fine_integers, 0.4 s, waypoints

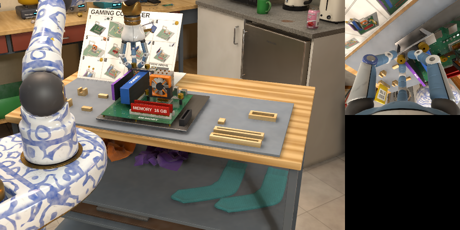R 585 224 124, -1 0 -100, -66 -75 0, 27, tips 0 -22 147, 18 11 146, -19 11 146. Base. Camera -476 -910 638, 67 60 -43, 66 -75 -2
58545,22354,12359,29364,-11158,-87,2736,0,-2207,14653,1810,1119,14645,-1893,1059,14649,0,0,0

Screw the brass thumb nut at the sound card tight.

58616,22251,12451,31449,2541,-99,2737,0,-2217,14652,1910,1119,14645,-1944,1072,14586,24,2,-3
